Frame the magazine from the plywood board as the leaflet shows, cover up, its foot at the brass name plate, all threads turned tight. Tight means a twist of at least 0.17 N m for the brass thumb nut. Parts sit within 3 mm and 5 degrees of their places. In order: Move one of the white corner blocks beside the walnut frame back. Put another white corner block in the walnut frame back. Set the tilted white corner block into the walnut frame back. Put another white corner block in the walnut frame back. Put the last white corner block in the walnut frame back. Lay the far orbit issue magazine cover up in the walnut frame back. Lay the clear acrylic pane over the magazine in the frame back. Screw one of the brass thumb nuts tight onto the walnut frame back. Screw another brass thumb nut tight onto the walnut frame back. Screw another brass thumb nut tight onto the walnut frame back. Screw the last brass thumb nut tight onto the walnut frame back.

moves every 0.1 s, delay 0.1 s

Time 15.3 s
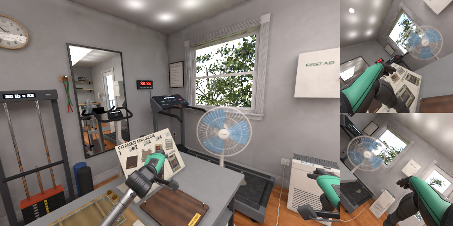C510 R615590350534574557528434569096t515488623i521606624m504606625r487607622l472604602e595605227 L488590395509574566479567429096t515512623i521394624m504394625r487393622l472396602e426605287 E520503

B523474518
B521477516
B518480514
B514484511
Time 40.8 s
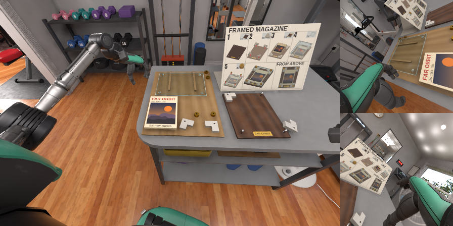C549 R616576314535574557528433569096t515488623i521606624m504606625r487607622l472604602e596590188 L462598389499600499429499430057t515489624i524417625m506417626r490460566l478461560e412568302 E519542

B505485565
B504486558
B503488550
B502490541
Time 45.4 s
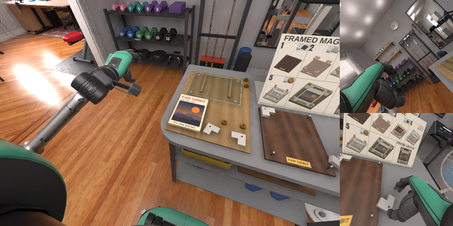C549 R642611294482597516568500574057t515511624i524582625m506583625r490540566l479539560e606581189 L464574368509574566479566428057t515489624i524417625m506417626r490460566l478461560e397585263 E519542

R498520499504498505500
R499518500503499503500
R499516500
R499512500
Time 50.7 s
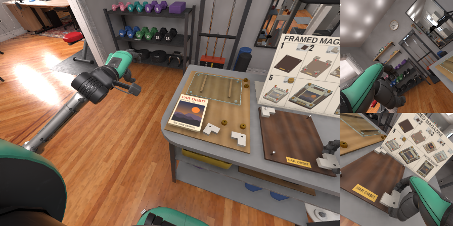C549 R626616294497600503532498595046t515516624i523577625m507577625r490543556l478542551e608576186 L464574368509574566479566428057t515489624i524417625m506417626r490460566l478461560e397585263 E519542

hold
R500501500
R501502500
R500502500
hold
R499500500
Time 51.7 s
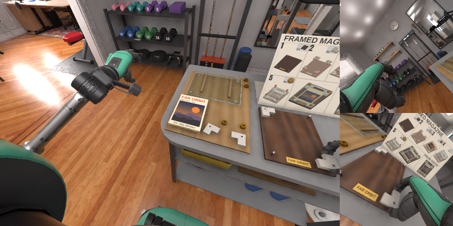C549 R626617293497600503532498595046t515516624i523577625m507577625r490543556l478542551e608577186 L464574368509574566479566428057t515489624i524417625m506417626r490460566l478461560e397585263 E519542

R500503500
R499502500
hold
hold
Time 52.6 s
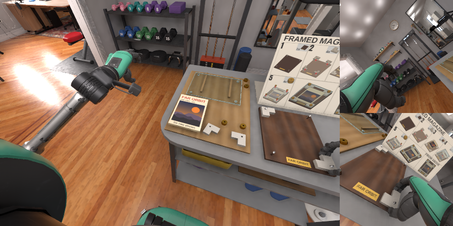C549 R626619294497600503532498595046t515516624i523577625m507577625r490543556l478542551e608577186 L464574368509574566479566428057t515489624i524417625m506417626r490460566l478461560e397585263 E519542

R500503500
hold
hold
Rt502517497i500492499m499492498
Rt501506500i500497500m500497500
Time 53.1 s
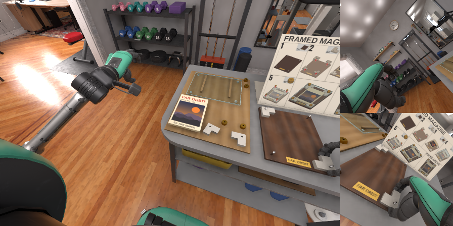C549 R626620294497600503532498595046t515516624i523577625m507577625r490543556l478542551e608578186 L464574368509574566479567428057t515489624i524417625m506417626r490460566l478461560e397585263 E519542

Rt500499500i500501500m500501500
Ri500502500m500502500
Rt500499500i500502500m500503500
Rt500499500i500503500m500503501
Rt500496500i500504500m500505501r500499501l500499501
Rm500506501r500499502l500499504
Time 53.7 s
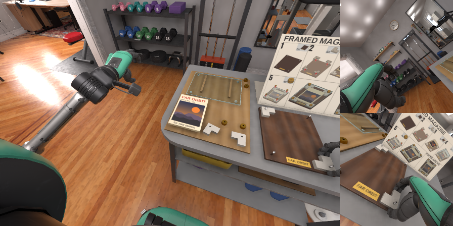C549 R626620294497600503532498595051t515513624i524579625m507578625r490543556l478542551e608578186 L464574368509574566479567428057t515489624i524417625m506417626r490460566l478461560e397585263 E519542

Rm500507501r500498506l500499503
R500502500t500499500m500507501r500499504l501499505
Rt500501500r500497504l501499504
Rm500505501r500498503l501499504
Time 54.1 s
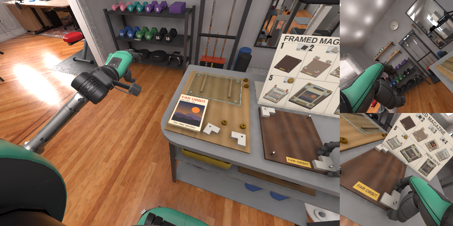C549 R626620294497600503532498595058t515510624i524582625m506582625r490541561l478540555e607578186 L464574368509574566479567428057t515489624i524417625m506417626r490460566l478461560e397585263 E519542

Rm500505501r500499503l500500502
R500501500
R500499500l500500501
R500495500r500501501
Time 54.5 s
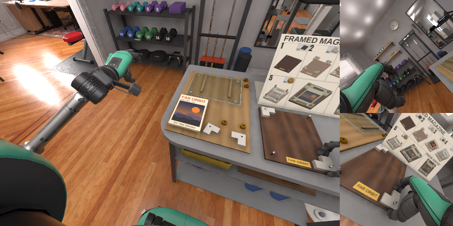C549 R626620294497600503532498595058t515511624i524582625m506584625r490539564l478539559e607578186 L464574368509574566479567428057t515489624i524417625m506417626r490460566l478461560e397585263 E519542

R499489500r500501501
R496476502500501500500m500498500r500501501
R489468504m500496500
R473473512500503500500
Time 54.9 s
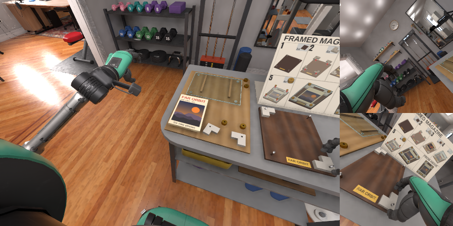C549 R625613294497600503533498594059t515511624i524582625m506586626r490540566l478539560e608577186 L464574368509574566479566428057t515489624i524417625m506417626r490460566l478461560e397585263 E519542

R458485518499505500500
R450494522499505500500
R448498523499505500500
R448500523500505500500
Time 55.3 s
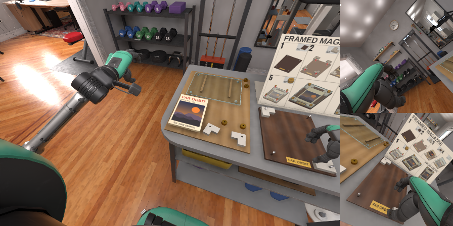C549 R608608301498600502539499592057t515511624i524582625m506583626r490540566l478539560e610578193 L464574368509574566479566428057t515489624i524417625m506417626r490460566l478461560e397585263 E519542

R447500522500505499500
R447500522499505499500
R447499522499506500500
R448499523500506500500
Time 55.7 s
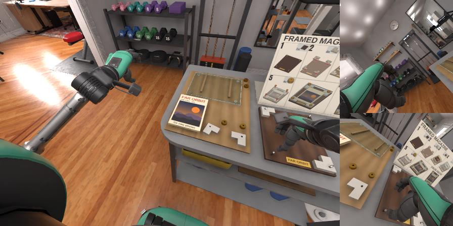C549 R586608311499600501546499589057t515511624i524582625m506583626r490540566l478539560e605587210 L464574368509574566479566428057t515489624i524417625m506417626r490460566l478461560e397585263 E519542

R447500523500505500500
R447500522499505500500
R448500522499505500500
R448500522500505499500
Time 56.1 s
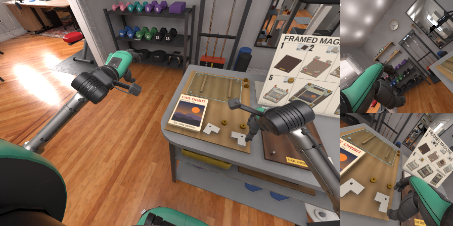C549 R565608320499600501553500585057t515511624i524582625m506583626r490540566l478539560e593594228 L464574368509574566479566428057t515489624i524417625m506417626r490460566l478461560e397585263 E519542

R448500522500505499500
R450500521500505500500e465498536
R455502519500505500500
R467507514500503500500
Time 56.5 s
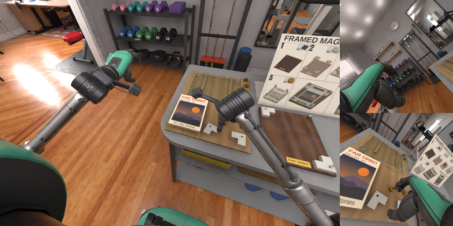C549 R544608329500600500559500581057t515511624i524582625m506583626r490540566l478539560e578595244 L464574368509574566479566428057t515489624i524417625m506417626r490460566l478461560e397585263 E519542

R479511509500502500500
R491509504
hold
hold
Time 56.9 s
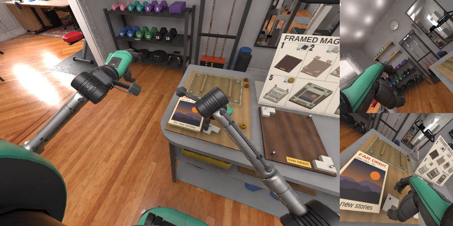C549 R536611332500600500561500579057t515511624i524582625m506583626r490540566l478539560e570594249 L464573368509574566479566428057t515489624i524417625m506417626r490460566l478461560e397585263 E519542

hold
hold
R499509499500498500500
R498518498500497500500
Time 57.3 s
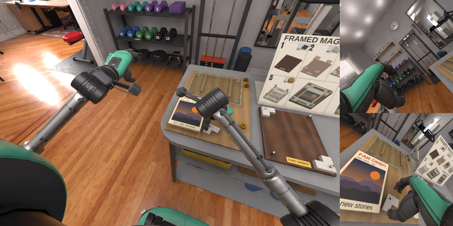C549 R536611332500600500561500579057t515511624i524582625m506583626r490540566l478539560e570594249 L464573368509574566479566428057t515489624i524417625m506417626r490460566l478461560e397585263 E519542

R498521498
R499517498500499500500
R500513499
R501509500
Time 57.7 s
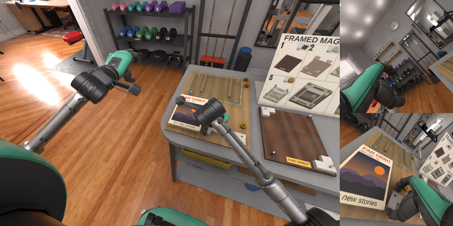C549 R536619331500600500559500581057t515511624i524582625m506583626r490540566l478539560e570596246 L464573368509574566479566428057t515489624i524417625m506417626r490460566l478461560e397584263 E519542

R501505500
hold
hold
R500501499t500502500i500497500m500497500
R500500499t500505500i500495500m500495500
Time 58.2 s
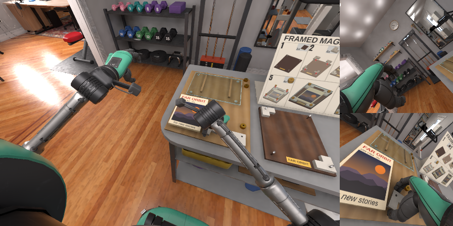C549 R536620332500600500559500581057t515511624i524582625m506583625r490540566l478539560e571597245 L464573368509574566479567428057t515489624i524417625m506417626r490460566l478461560e397585263 E519542

Ri500495500
R500499500t500504500i500495500m500495500
Rt500499500i500499500m500495500
Rt500501500m500499500
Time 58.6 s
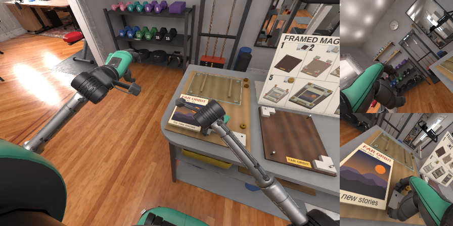C549 R536620331500600500559500581049t515513625i524577625m506578625r490540566l478539560e570597245 L464573368509574566479566428057t515489624i524417625m506417626r490460566l478461560e397585263 E519542

R500500500t500510499i499496499m500498499r500500499l501500499
R500497500t501519497i499492499m500494498r500500497l501500497
R501483499500499500500t502523496i499489499m499490498
R503469499500497500500t502521496m499490497r500500497l501500497e506492509
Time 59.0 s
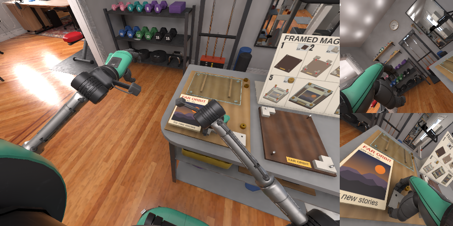C549 R536619331500600500559500581047t515515624i523577625m507577625r490540564l479539558e570597245 L464573368509574566479566428057t515489624i524417625m506417626r490460566l478461560e397585263 E519542

R508469496500491500500t502522496i499487498m500488497r500500497
R515479492500485500500l500500498
R518489490500482501500r500500497l500500498
R519494490499482501500
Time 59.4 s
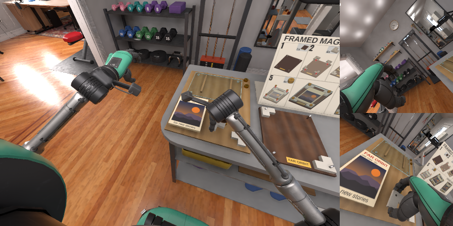C549 R540609329500600500546500589046t515515624i524576626m507577625r490540561l479539555e576595246 L464574368509574566479566428057t515489624i524417625m506417626r490460566l478461560e397585263 E519542

R518497490499482500500r500501497l500501498
R518499490500481500500
R518500490500481500500
R519500490500482501500m499490498r499501499l500501498
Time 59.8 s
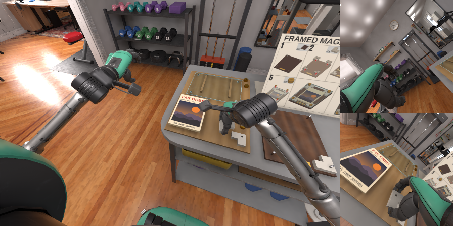C549 R547608325500600500521500598046t515515624i524576625m507576625r490541557l479540553e587594238 L464574368509574566479566428057t515489624i524417625m506417626r490460566l478461560e397585263 E519542

R519499490500482501500
R518500489500482500500
R518500490500481500500i499488498r500501499l500501499
R518499490500481501500
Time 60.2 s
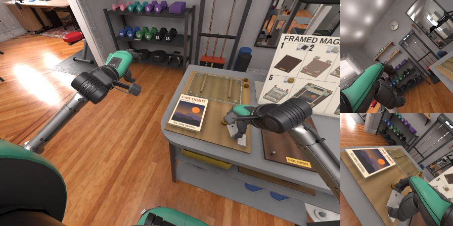C549 R555608321500600500495500600046t515515624i524576625m506577625r490542557l478541551e596591230 L464574368509574566479566428057t515489624i524417625m506417626r490460566l478461560e397585263 E519542

R519499490500482501500
R519499490500482500500
R519500490500482500500
R518500490500482500500
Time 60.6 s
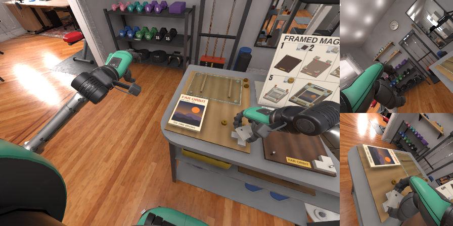C549 R562608317500600500469500595046t515515624i524576625m506577625r490542556l478542550e604586222 L464574368509574566479566428057t515489624i524417625m506417626r490460566l478461560e397585263 E519542

R518500490500482500500
R519499490500482500500
R518499490500481501500
R518500490500481501500
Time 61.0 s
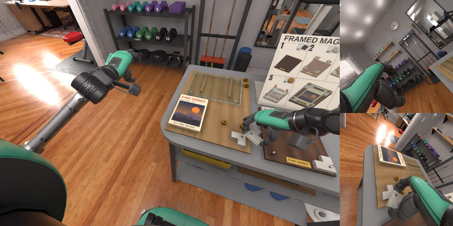C549 R570608313500600500445500584046t515515624i524576625m506577625r490542556l478542550e610581217 L464574368509574566479566428057t515489624i524417625m506417626r490460566l478461560e397585263 E519542

R518500490499482500500
R519499491500482500500
R518499491500482500500
R518500490500481500500
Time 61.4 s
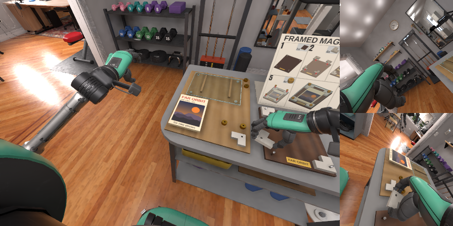C549 R577608309499600500425499566046t515515624i524576625m506577625r490542556l478542550e613577215 L464574368509574566479566428057t515489624i524417625m506417626r490460566l478461560e397585263 E519542

R518500490500481500500
R518500490500482500500
R518501491500483500500
R516502492499484500500
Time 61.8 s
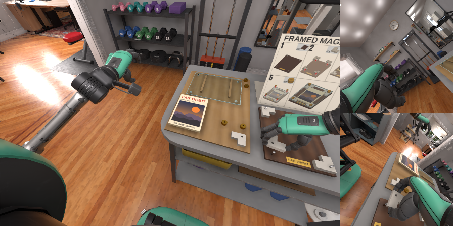C549 R585608305499600501410499545046t515515624i524576625m506577625r490542556l478542550e614575215 L464574368509574566479566428057t515489624i524417625m506417626r490460566l478461560e397585263 E519542

R511506493499488500500
R507509496500493500500
R503508498500497500500
R501503499
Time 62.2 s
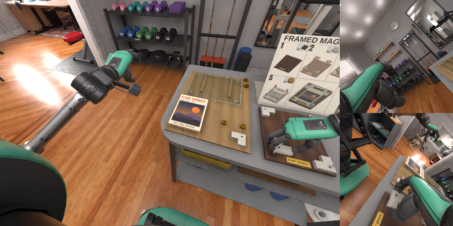C549 R589611303499600501405499531046t515515624i524576625m506577625r490542556l478542550e614574216 L464574368509574566479566428057t515489624i524417625m506417626r490460566l478461560e397585263 E519542

hold
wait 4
R499503499500500499500
R498506499500500498500
R498507499
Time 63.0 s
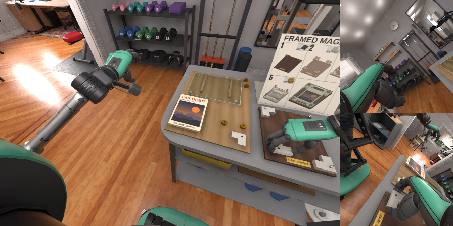C549 R589611302500600500405500530046t515515624i524576625m506577625r490542556l478542550e614574216 L464574368509574566479566428057t515489624i524417625m506417626r490460566l478461560e397585263 E519542

R499506499
R500506500
R500506500
hold
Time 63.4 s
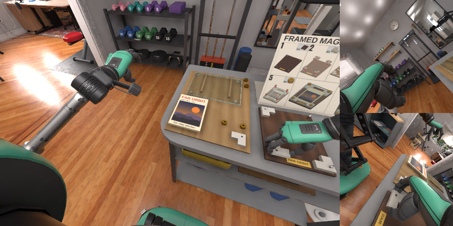C549 R589614302501600500405501530046t515515624i524576625m506577625r490542556l478542550e614575216 L464574368509574566479566428057t515489624i524417625m506417626r490460566l478461560e397585263 E519542

hold
Rt501523496m500489497r500501500
hold
hold
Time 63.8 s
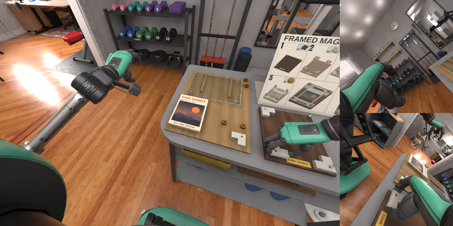C549 R589615302501600500405501530046t515515624i524576625m506577625r490542556l478542550e614575216 L464574368509574566479566428057t515489624i524417625m506417626r490460566l478461560e397585263 E519542

R501501500
R501502499
R500502500
hold
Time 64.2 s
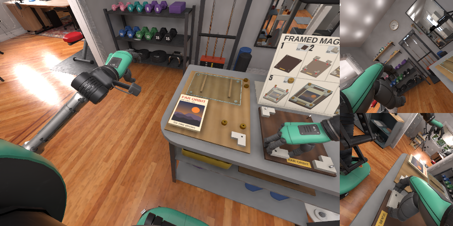C549 R589616302501600500405501530046t515515624i524576625m507577625r490543556l478542550e614575216 L464574368509574566479566428057t515489624i524417625m506417626r490460566l478461560e397585263 E519542

R499501500
hold
R500500499
R501500499
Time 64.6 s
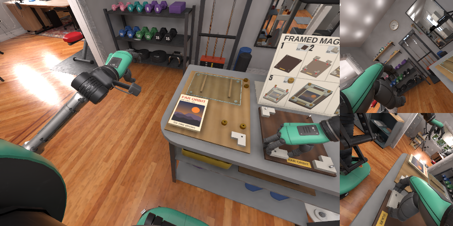C549 R589616302501600500405501530046t515515624i524576625m507577625r490543556l478542550e614576216 L464574368509574566479566428057t515489624i524417625m506417626r490460566l478461560e397585263 E519542

R501501500
R500502501
R500502500
hold
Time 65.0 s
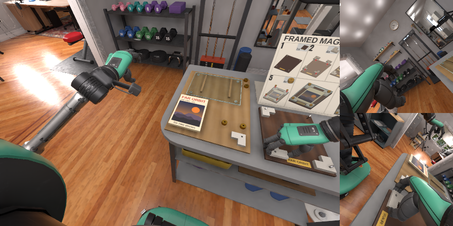C549 R589617302501600500405501530046t515515624i524576625m507577625r490543556l478542550e614576216 L464574368509574566479566428057t515489624i524417625m506417626r490460566l478461560e397585263 E519542

hold
hold
R500503500500501500500
R500507500
R500508500
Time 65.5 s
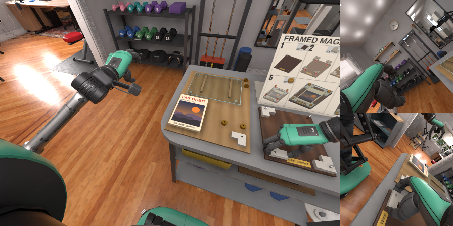C549 R589617302501600500405501531046t515515624i524576625m507577625r490543556l478542550e614576215 L464574368509574566479566428057t515489624i524417625m506417626r490460566l478461560e397585263 E519542

R500506500
R500503500
hold
hold
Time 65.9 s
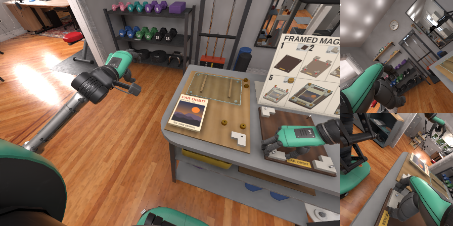C549 R589620302501600500405501531046t515515624i524576625m507577625r490543556l478542550e613577215 L464574368509574566479566428057t515489624i524417625m506417626r490460566l478461560e397585263 E519542

R500501500t501512499i500494499m500495499
Rt500501500i500500501m500499500
Rt500499500i500501500m500501500
Rt500499500i500502500m500502500
Rt500499500i500503500m500502500
Rt500498500i500503500m500503500
